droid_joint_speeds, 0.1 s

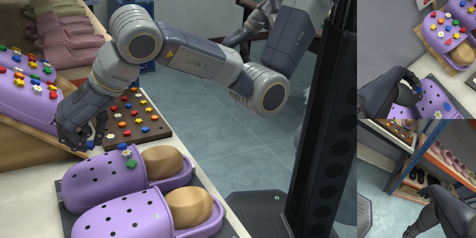R joints 85 -39 17 122 47 -91 -101, 139 -287 12, 0 0 -100, 100 0 0, 96, tips 15 -12 123, 21 106 124, 4 106 125, -13 107 122, -28 104 102. L joints 28 38 -3 79 19 -89 -11, 564 359 140, -9 -17 -98, -99 -10 11, 10, tips 15 -34 124, 23 -59 125, 6 -58 125, -10 -43 56, -22 -42 51. Torso joints 629. Base. Camera 456 934 523, -8 -86 -51, -100 9 1

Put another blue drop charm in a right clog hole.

[0.00, 0.01, 0.00, 0.00, 0.00, 0.00, 0.00, 0.00, 0.000, 0.000, 0.000, 0.000, 0.000, 0.000, 0.000, 0.000, 0.000, 0.000, 0.000, 0.000, 0.000, 0.000, 0.000, 0.08, -0.03, 0.07, -0.26, -0.21, 0.21, 0.22, 1.00, 0.000, 0.000, 0.000, 0.000, 0.000, 0.000, 0.000, 0.000, 0.000, 0.000, 0.000, 0.000, 0.000, 0.000, 0.000, 0.000, 0.000, 0.000, 0.00]
